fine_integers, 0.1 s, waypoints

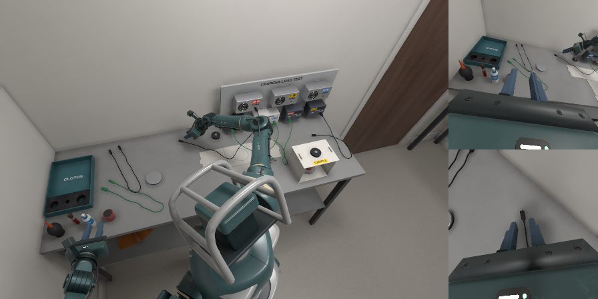R 577 -497 75, 61 17 -77, 27 -96 0, 25. L 477 148 273, 64 -66 -38, -72 -70 1, 27. Base. Camera -48 211 1139, 29 -54 -79, -86 -52 3
57689,-49661,7463,-28503,-3890,-10206,2468,47659,14790,27311,21183,-8863,14179,2695,0,0,0

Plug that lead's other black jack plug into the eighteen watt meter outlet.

58478,-49368,6294,-28374,-4296,-10149,2468,47646,14787,27319,21290,-8856,14193,2695,-32,-34,0
